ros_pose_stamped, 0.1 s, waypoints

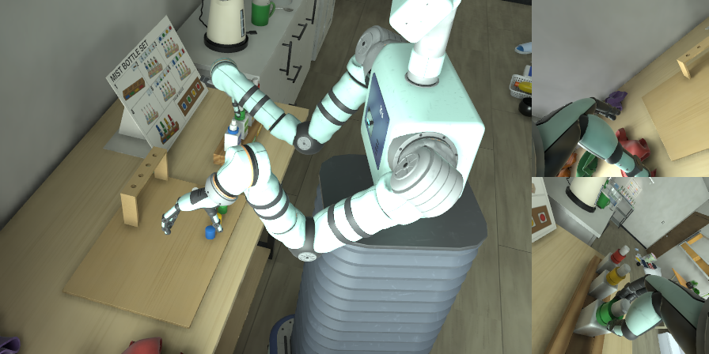R 358 -443 930, 0 0 -100, -64 -77 0, 19, tips 8 22 104, 20 55 105, 5 53 104. L 454 214 1104, 0 0 -100, -100 0 0, 81, tips 13 10 103, 18 -89 104, 3 -89 105. Base. Camera 390 990 1926, -7 -75 -66, -100 2 7
right_pose: {position: {x: 0.3584, y: -0.4425, z: 0.9304}, orientation: {x: -0.940, y: 0.342, z: -0.001, w: 0.000}}
right_gripper: {position: 0.0194}
right_thumb: {thumb_x: 0.0083, thumb_y: 0.0219, thumb_z: 0.1038}
right_index: {index_x: 0.0205, index_y: 0.0549, index_z: 0.1055}
right_middle: {middle_x: 0.0054, middle_y: 0.0529, middle_z: 0.1039}
left_pose: {position: {x: 0.4541, y: 0.2143, z: 1.1036}, orientation: {x: 0.707, y: -0.707, z: -0.001, w: 0.000}}
left_gripper: {position: 0.0806}
left_thumb: {thumb_x: 0.0128, thumb_y: 0.0103, thumb_z: 0.1033}
left_index: {index_x: 0.0178, index_y: -0.0890, index_z: 0.1043}
left_middle: {middle_x: 0.0035, middle_y: -0.0895, middle_z: 0.1053}
base: {forward: 0.0000, left: 0.0000, turn_left: 0.000}

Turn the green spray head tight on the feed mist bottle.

right_pose: {position: {x: 0.3591, y: -0.4425, z: 0.9299}, orientation: {x: -0.941, y: 0.339, z: -0.001, w: 0.000}}
right_gripper: {position: 0.0053}
right_thumb: {thumb_x: 0.0085, thumb_y: 0.0212, thumb_z: 0.1037}
right_index: {index_x: 0.0197, index_y: 0.0553, index_z: 0.1055}
right_middle: {middle_x: 0.0058, middle_y: 0.0539, middle_z: 0.1039}
left_pose: {position: {x: 0.4541, y: 0.2135, z: 1.1038}, orientation: {x: 0.707, y: -0.707, z: -0.001, w: 0.000}}
base: {forward: -0.0003, left: -0.0008, turn_left: 0.000}
